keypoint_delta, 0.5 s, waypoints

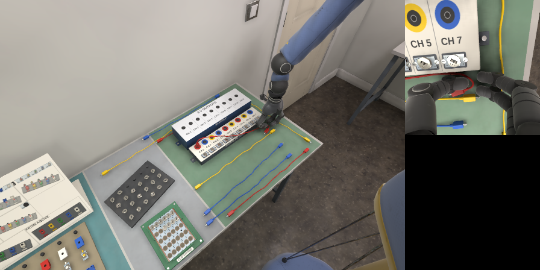R 304 911 768, 1 100 -1, 87 0 50, 14, tips 0 -19 158, 15 18 160, -15 18 160. Base. Camera 921, -3 79 62, 100 4 0

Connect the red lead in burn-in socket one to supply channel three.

R500509500504500503496500498t500499501i500500500m500500500 B500500500
